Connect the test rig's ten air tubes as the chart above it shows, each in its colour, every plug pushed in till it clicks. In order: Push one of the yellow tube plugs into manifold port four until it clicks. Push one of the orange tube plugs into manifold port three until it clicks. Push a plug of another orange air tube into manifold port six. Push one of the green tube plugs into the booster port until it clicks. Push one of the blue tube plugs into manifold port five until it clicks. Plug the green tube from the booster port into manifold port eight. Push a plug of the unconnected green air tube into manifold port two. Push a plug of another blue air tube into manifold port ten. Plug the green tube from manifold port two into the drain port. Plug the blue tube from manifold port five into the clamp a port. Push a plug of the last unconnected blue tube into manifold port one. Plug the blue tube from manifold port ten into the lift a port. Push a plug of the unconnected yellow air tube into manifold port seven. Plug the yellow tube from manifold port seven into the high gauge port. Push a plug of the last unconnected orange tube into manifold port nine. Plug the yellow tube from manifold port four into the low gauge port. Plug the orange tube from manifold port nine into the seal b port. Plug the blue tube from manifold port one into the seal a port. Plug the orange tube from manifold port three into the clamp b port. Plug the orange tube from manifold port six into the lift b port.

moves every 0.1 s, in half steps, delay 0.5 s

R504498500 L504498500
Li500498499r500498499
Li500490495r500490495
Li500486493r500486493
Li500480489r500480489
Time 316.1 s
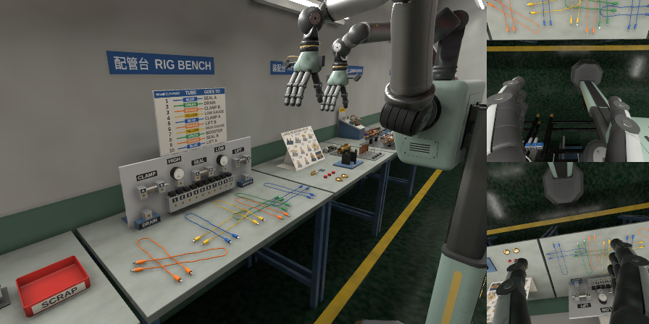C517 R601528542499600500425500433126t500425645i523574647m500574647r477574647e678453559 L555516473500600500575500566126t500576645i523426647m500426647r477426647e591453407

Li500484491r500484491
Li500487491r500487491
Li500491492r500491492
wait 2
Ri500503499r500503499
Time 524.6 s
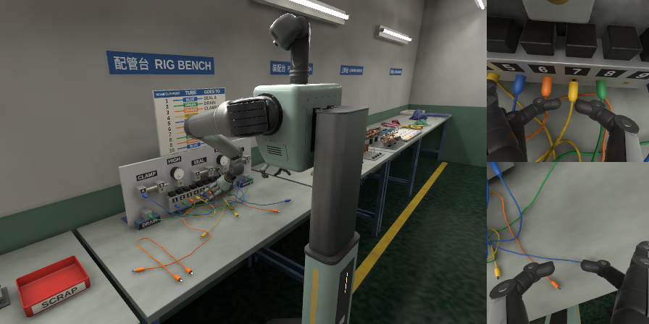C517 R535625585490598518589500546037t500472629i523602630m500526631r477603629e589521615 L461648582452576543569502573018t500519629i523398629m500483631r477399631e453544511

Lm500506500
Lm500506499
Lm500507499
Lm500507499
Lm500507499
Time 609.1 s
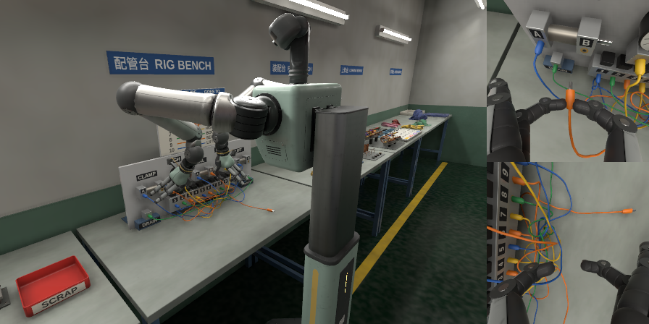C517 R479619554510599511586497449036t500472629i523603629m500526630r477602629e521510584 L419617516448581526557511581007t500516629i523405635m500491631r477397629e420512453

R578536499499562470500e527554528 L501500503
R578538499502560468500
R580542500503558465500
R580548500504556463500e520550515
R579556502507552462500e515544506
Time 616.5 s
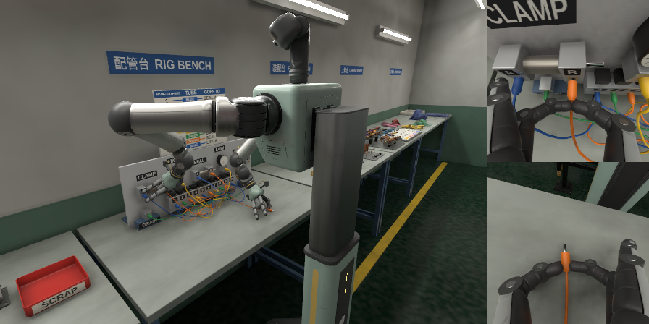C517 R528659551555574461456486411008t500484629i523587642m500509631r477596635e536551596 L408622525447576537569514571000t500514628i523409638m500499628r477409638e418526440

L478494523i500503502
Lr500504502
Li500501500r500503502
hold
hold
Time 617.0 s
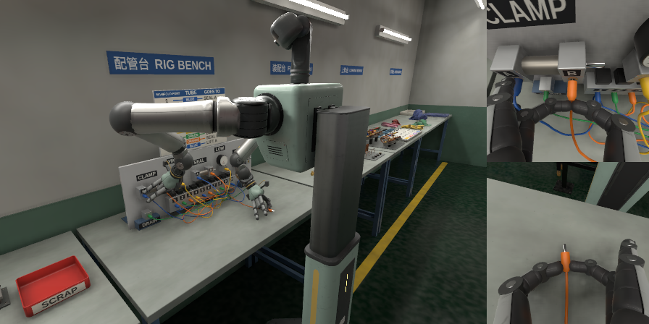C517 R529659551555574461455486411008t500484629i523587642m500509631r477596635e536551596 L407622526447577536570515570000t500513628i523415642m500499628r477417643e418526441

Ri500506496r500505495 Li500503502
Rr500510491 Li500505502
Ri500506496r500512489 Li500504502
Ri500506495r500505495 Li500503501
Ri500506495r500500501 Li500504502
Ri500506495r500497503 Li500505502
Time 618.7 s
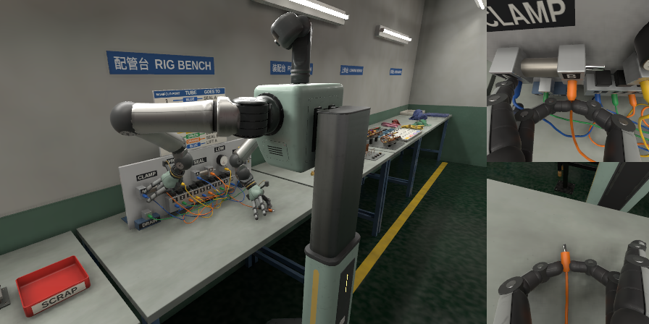C517 R529659551556574462456488411008t500484629i523595635m500509631r477601631e536551595 L407622527447576536569515571000t500513628i523418643m500499628r477420644e418526442

R504422553494442541500 L570460440496488479500t500505501i500496496m500493501
R504432560498442538500 L588468421492478467500m500499500e503468486
R504442564499440534500 L599492409488470461500t500499500m500502500e502476494
R502450565502438533500 L600512407485466457500e501488496
R502458565505436530500 L593532413483468461500e500504500
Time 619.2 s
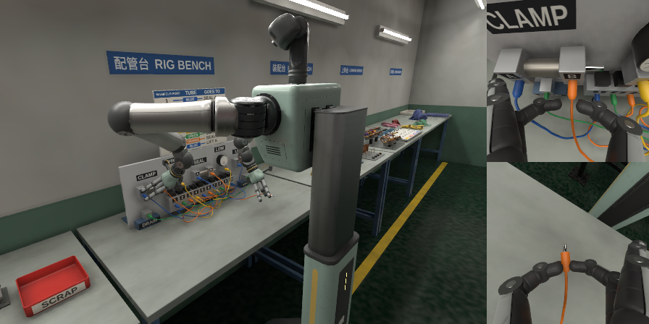C517 R528639559545585471487475404008t500484629i523595635m500509631r477601631e546530606 L408620525447576537569514571026t500523629i523403634m500480630r477403633e417525439

R502464564508436529500e575478511 L584542424483472467500e502514501
R501470563511436526500e581498513 L561542445488480476500e499520504
R502476565514434525500 L537538467493488486500
R500484565519434523500e575512506 L517522485
R498488564522434520500e578520505 L506506496
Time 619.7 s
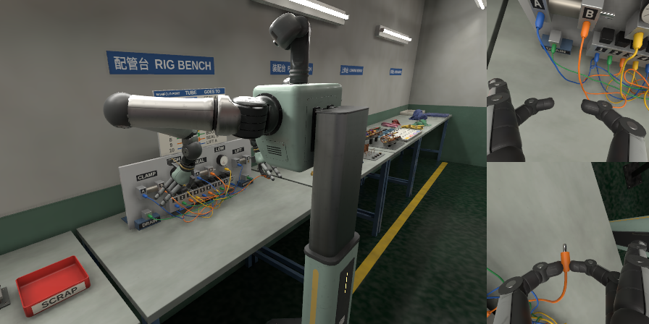C517 R528621576523597490549479415008t500484629i523595635m500509631r477601631e564509611 L431615504466591522555501584037t500528629i523404635m500473631r477398629e418519434

R498494564524434516500e576536503 L503500499498500499500
R495498565526436515500e580542500
R492502563532436513500e572546497
R491508561534438512500e568548493
R485512559537438510500
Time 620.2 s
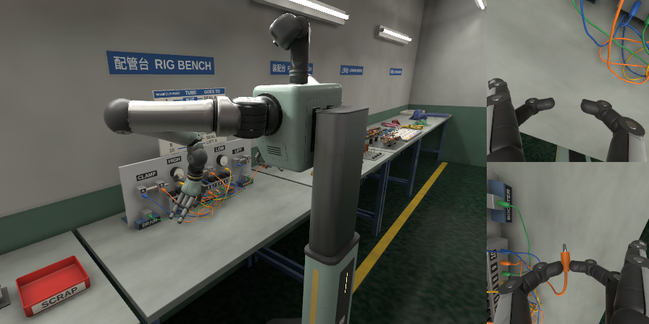C517 R527614594500600509591504459008t500484629i523595635m500509631r477601631e586507613 L445625491480598509541500591036t500528630i523404635m500474631r477398629e418523434

R481516559538440507500
R478518556539446505500e546540488
R473520552539452505500e536538491
R468518547533460503500e514526497
R466514542525472502500
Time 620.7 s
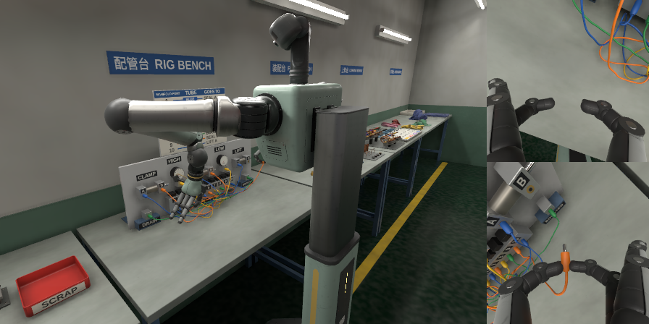C517 R525614613477593528596518521008t500484629i523596635m500509631r477601631e607518612 L445625491481598508541500591036t500528630i523404635m500474631r477398629e418523435

R468510532514484502500
R471506523
R483500510
hold
R501498498
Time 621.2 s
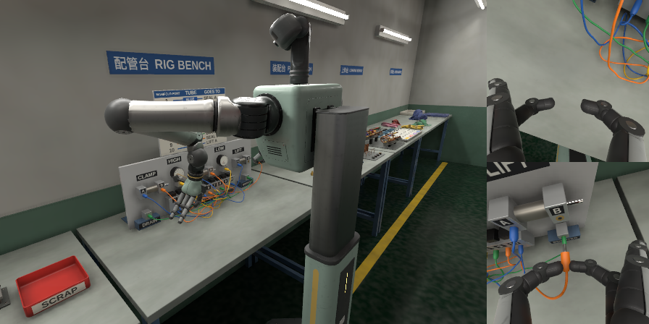C517 R519618628458580542574504567008t500484629i523596635m500509631r477601631e617527609 L445625491481598508541500591036t500528630i523404635m500474631r477398629e418523434

hold
hold
hold
hold
hold
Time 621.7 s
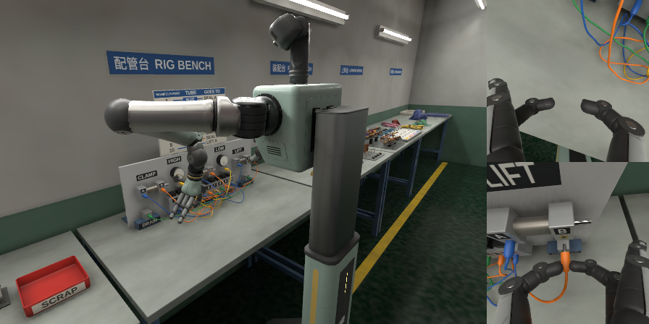C517 R513620634455577544570500572008t500484629i523596635m500509631r477601631e614528611 L445625491481598508541501591036t500528630i523404635m500474631r477398629e418523435

R501498496
L501500496
L500500496
hold
hold
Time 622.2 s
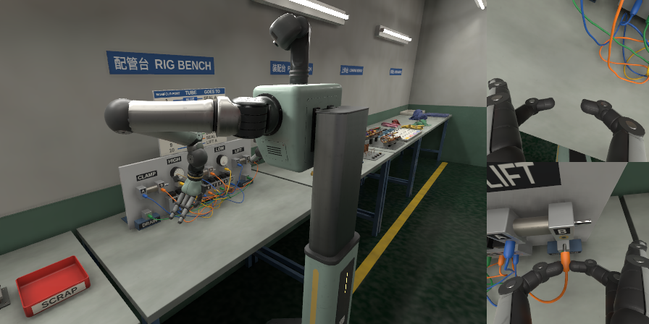C517 R513620634454577544570500572008t500484629i523596635m500509631r477601631e614528611 L445625491481598508541500591036t500528630i523404635m500474631r477398629e418523435

hold
R497498503498502499500
R493496508
R491496507499500497500
R494498504
R494498504
R493498506
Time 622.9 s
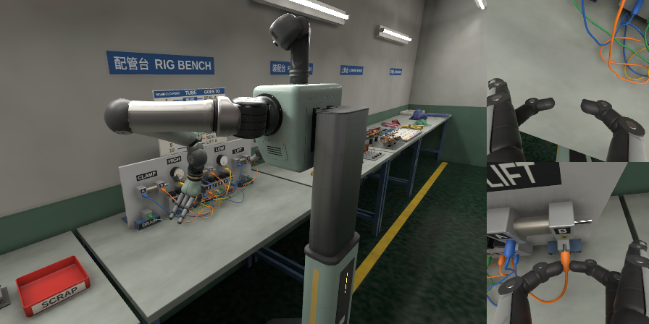C517 R513620634454577544570500572008t500484629i523596635m500509631r477601631e614528611 L445626491481598508541500591036t500528630i523404635m500474631r477398629e418523434

R491498505
R491498507
R490496509
R490496509 L500500500
R493498506
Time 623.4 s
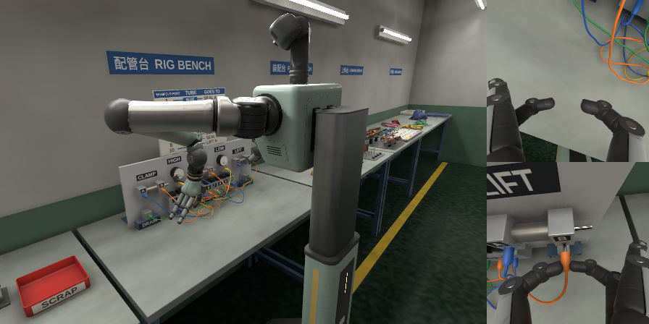C517 R511620636456578543570500571008t500484629i523596635m500509631r477601631e611527612 L445626491481598508541500591036t500528630i523404635m500474631r477398629e418523434

hold
hold
R499496502t500509495m500485491r500501499
R503498499t500501500i500501500m500499500r500501500
R503498497t500499500m500501500r500500501
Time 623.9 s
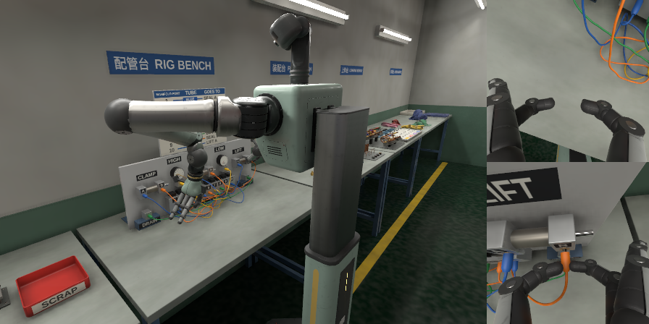C517 R509620638456579543570500571008t500484629i523596635m500509631r477601631e608527612 L445625491481598508541500591036t500528630i523404635m500474631r477398629e418523434

R506500496
R515502491t500498500i500499501m500501500
R525504486i500498502m500501500
R519502490t500495500i500499501m500505500r500501499
R509502495i500503497m500507500r500502498
Rt500497500i500506495r500503497
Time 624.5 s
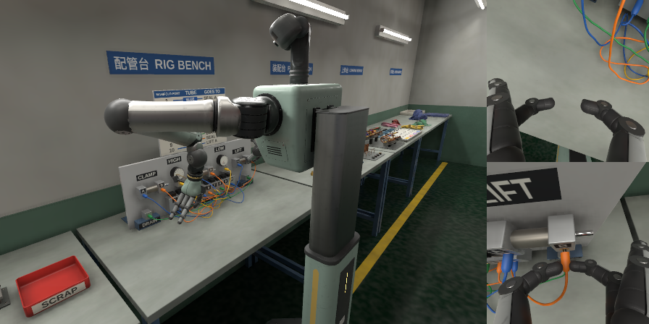C517 R509620638456578543570500571009t500484629i523596635m500510631r477601631e609527612 L445626491481598508541500591036t500528630i523404635m500474631r477398629e418523434

Rt500501500i500507494
Ri500507494m500501499r500504496
hold
Rt500502500r500503498
hold
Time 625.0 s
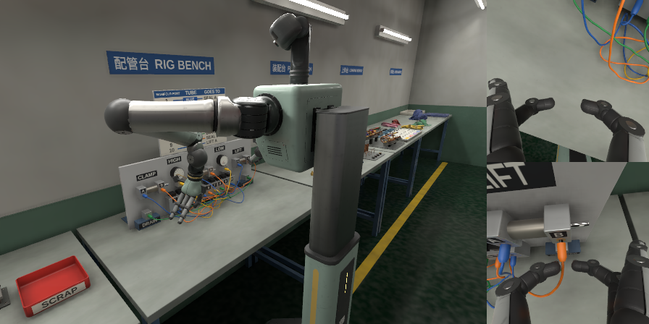C517 R513621636456578544570500571017t500480629i523595636m500514631r477599632e612528611 L445625491481598508541500591036t500528630i523404635m500474631r477398629e418523434

Ri500502498r500504496
Rr500502498
R499496497
hold
hold
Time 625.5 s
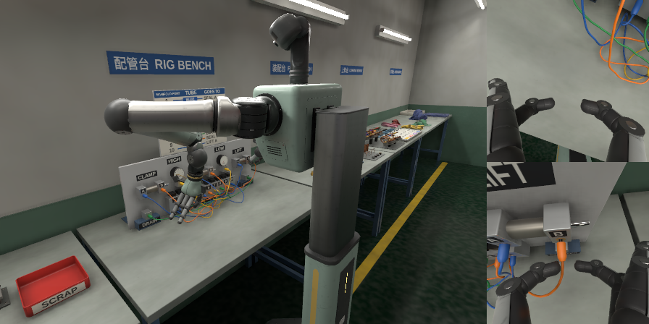C517 R513621636456578543570500571019t500481629i523601631m500517630r477600631e612528611 L445626491481598508541500591036t500528630i523404635m500474631r477398629e418523434

hold
Rt500503500i500502498m500497500
Rt500505500m500495500
hold
Rt500499500m500495500
R503500499m500495500
Rm500495500
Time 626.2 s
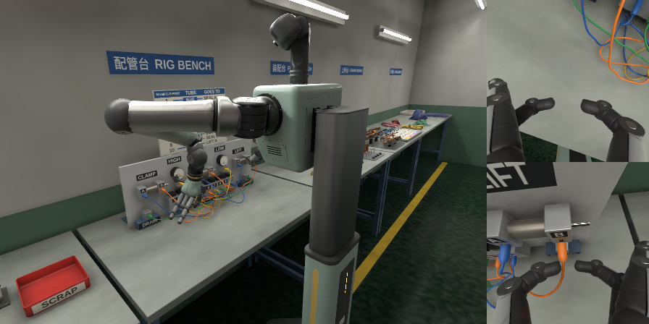C517 R512621636456578543570500571018t500481629i523601631m500517630r477603629e612528611 L445626491481598508541500591036t500528630i523404635m500474631r477398629e418523434

Rm500495500
Rm500495500
Rm500495500
Rm500495500
Rm500495500
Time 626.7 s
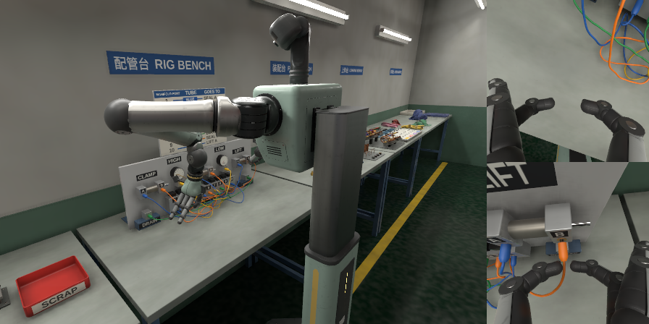C517 R512621636456578543570500571010t500483629i523600631m500510630r477603629e612528611 L445626491481598508541500591036t500528630i523404635m500474631r477398629e418523434

Rt500505499i500502498m500497498r500499501
R500498500t500511495i500499500m500490492r500495504
R497502501t500516492i500496503m500483486r500494505
R494502504t500512494i500494505m500486490r500494505
R492500510t500512494i500495504m500484489r500494505
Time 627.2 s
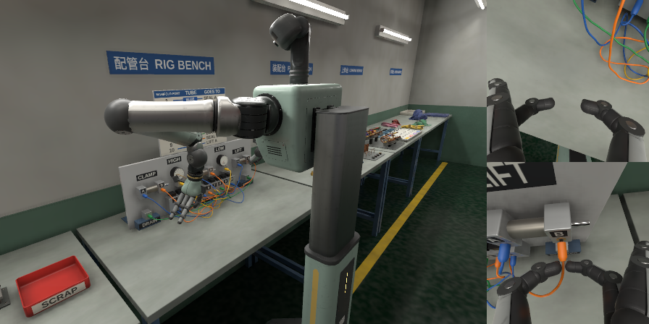C517 R512621636456578543570500571004t500482629i523600631m500503631r477603629e612528611 L445626491481598508541500591036t500528630i523404635m500474631r477398629e418523434

R490498515t500514492i500496502m500482487r500494505
R486496518t500515491i500497502m500480485r500493505
R483494521t500517490m500478483r500493504
R481492525t500517489i500495503m500478481r500494504
R480492524i500496503m500478482r500494504
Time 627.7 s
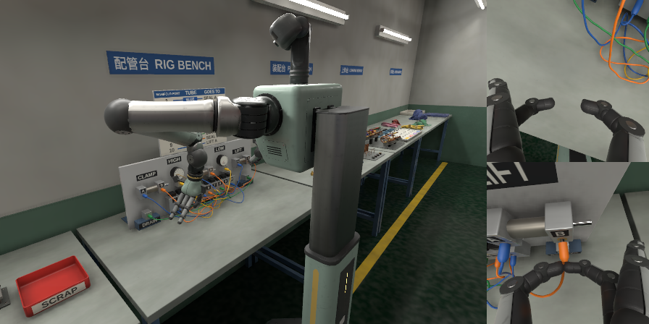C517 R512622636456579543570500572000t500486628i523593637m500501629r477597634e612528611 L445625491481598508541500591036t500528630i523404635m500474631r477398629e418523434

Rt500515491i500497502m500481486r500493504
Rr500497501
Ri500503498
Rt500516491m500480486r500499500
R488494514t500515491i500504497m500482486
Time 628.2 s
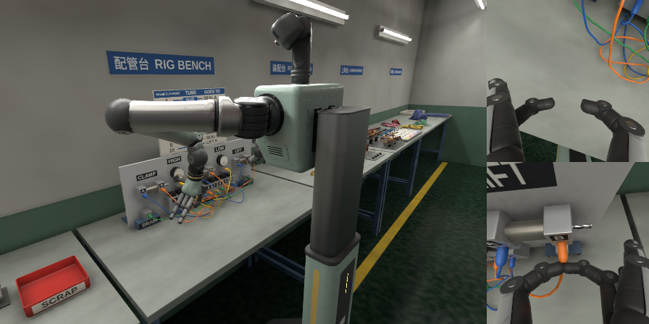C517 R511622637456579543569500572000t500486628i523588640m500500628r477588640e610528612 L445625491481598508541500591036t500528630i523404635m500474631r477398629e418524434

R494494509t500506496i500504497m500495495r500505497
R499494502t500491500i500511491m500517502r500515490
R503494499t500483500m500526503r500518488
R507488492t500481500m500528503r500515489
R523476479t500484502i500508494m500522502r500508494
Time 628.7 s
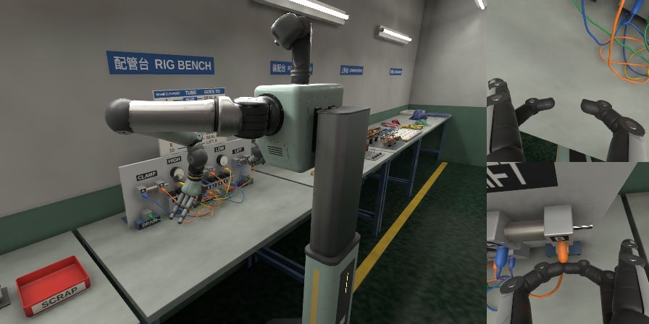C517 R511622637456579543569500572000t500486628i523588641m500500628r477583643e609528612 L445625491481598508541500591036t500528630i523404635m500474631r477398629e418524434

R535458467t500492501m500511500r500504497
R548446455t500497501m500504500
R556442447i500504496
R558444446i500504496
R559448444
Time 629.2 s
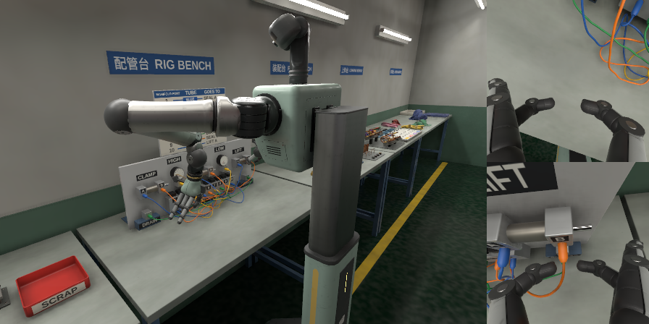C517 R511621637456578543570500571034t500472628i523594637m500524630r477600631e611528612 L444626491481598508541501591036t500528630i523404635m500474631r477398629e418523434

R560452442
R557458445i500506494
R542470459
R524484477
R509494493i500504496
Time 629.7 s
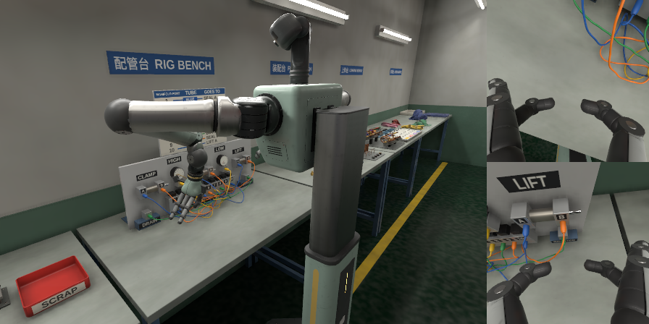C517 R525607624455578544570500571046t500467629i523598633m500531631r477603629e628527605 L445626491481598508541500591036t500528630i523404635m500474631r477398629e418523434

R501498498
hold
hold
hold
Ri500504496
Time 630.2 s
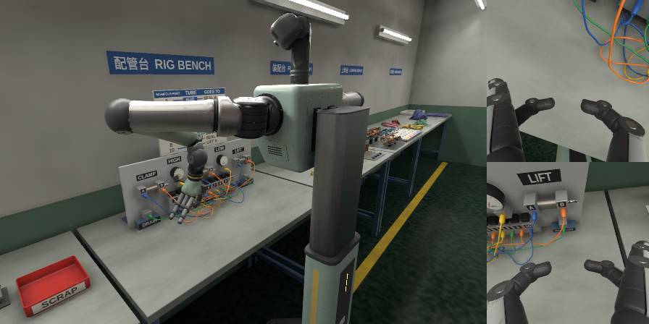C517 R536599613455578544570500571046t500467629i523599632m500531631r477603629e641529596 L445625491481598508541500591036t500528630i523404635m500474631r477398629e418523434

hold
hold
hold
Ri500504496
hold
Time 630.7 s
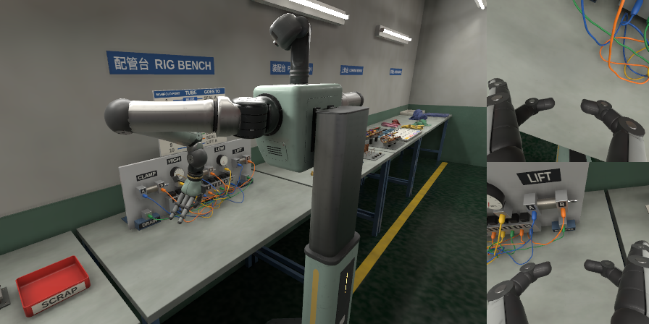C517 R536599613456578543570500571046t500467629i523598633m500531631r477603629e641529596 L445626491481598508541501591036t500528630i523404635m500474631r477398629e418523434

hold
hold
Ri500504496
hold
hold
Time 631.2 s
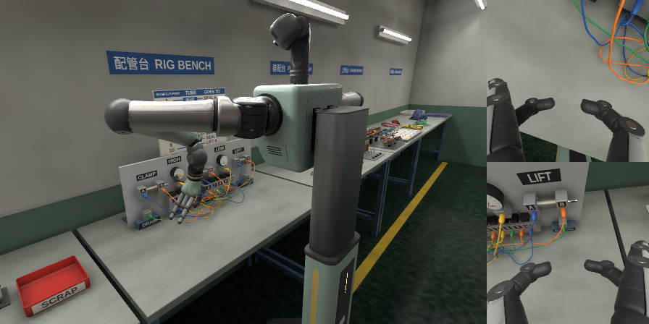C517 R536599614456578543570500571046t500467629i523598633m500531631r477603629e641529596 L445626491481598508541501591036t500528630i523404635m500474631r477398629e418523434

hold
Ri500504496
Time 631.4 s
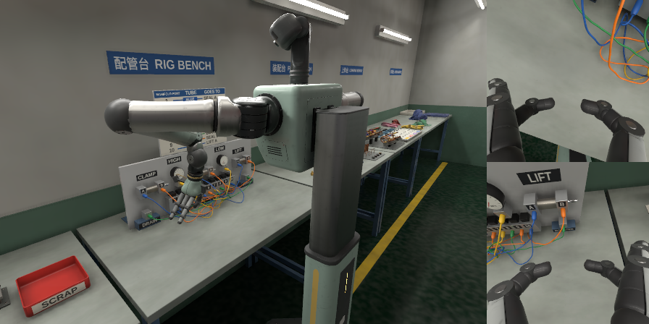C517 R536599613456578543570500571046t500467629i523598633m500531631r477603629e641529596 L445626491481598508541500591036t500528630i523404635m500474631r477398629e418523434

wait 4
Ri500504496
hold
hold
hold
Ri500504497
hold
hold
Ri500504496
Ri500504497
done
